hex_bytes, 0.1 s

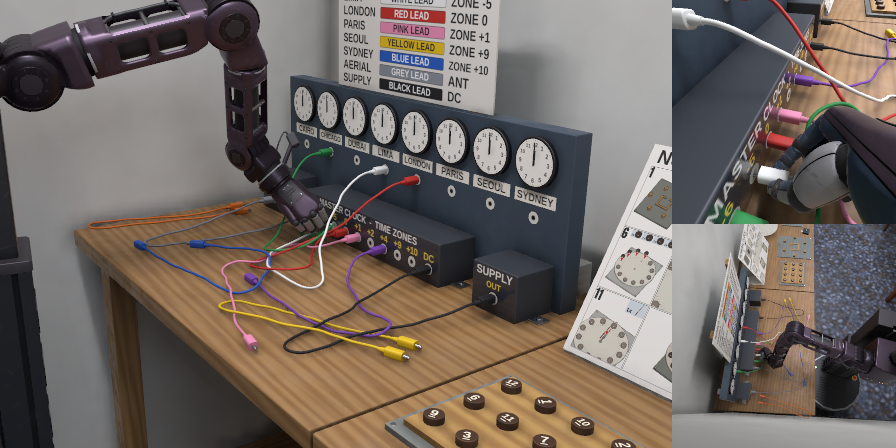R -21 461 1416, 44 78 44, 53 17 -83, 1, tips 9 30 104, 13 49 107, 5 38 53, -8 36 47, -18 35 43. Base. Camera 492, 0 31 95, 100 0 0

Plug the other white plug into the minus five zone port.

81B7F8815800800800FFF800800800800800800800800800800800800800800800800800800
